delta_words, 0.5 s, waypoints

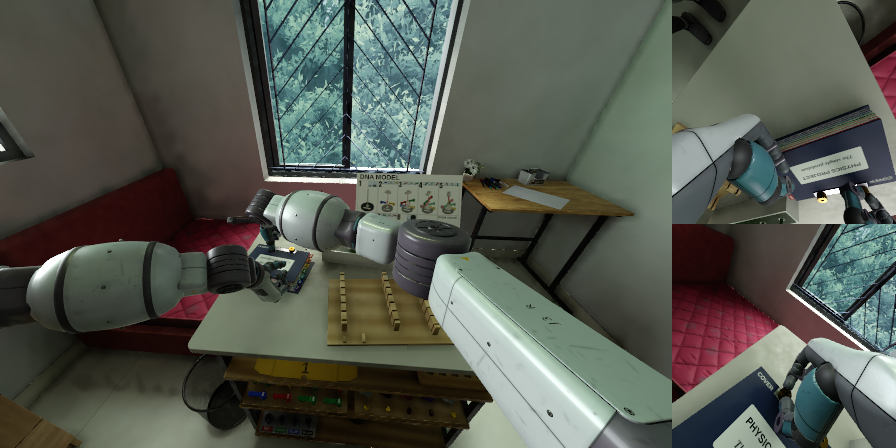R -234 517 670, -1 100 -1, -10 1 99, 2, tips 23 42 132, 27 75 134, 9 54 85. L -168 496 523, 25 25 94, -19 -94 30, 0, tips 22 -43 153, 24 -72 154, 9 -54 93. Base. Head 0 32. Camera 573, 0 53 85, 100 0 0

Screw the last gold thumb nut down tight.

R down 1 near 2 cw 46 tipright 1 close 2t503510496i502492496m500501494 L left 2 down 8 tipaway 0 open 8t500500500i498482503m500500500 B500500500 E500501
